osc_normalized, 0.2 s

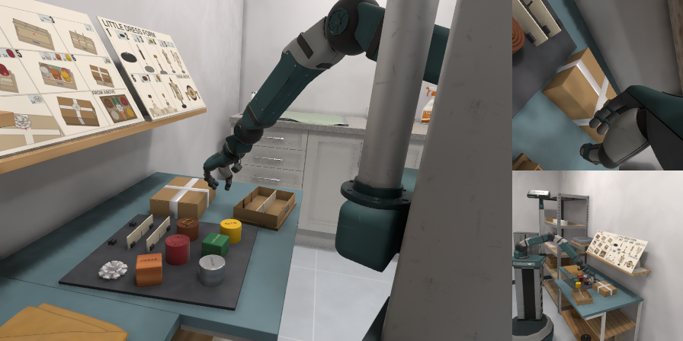R 199 704 98, 38 11 -92, -30 95 -1, 26, tips 15 26 124, 21 67 126, 4 67 125. Base. Camera -460 66 439, 76 58 -30, 62 -78 6

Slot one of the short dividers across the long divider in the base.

[-0.054, 0.032, -0.028, 0.002, 0.005, 0.005, 0.46, 0.000, 0.000, 0.000, 0.000, 0.000, 0.000, 0.000, 0.000, 0.000, 0.000, 0.000, 0.000]
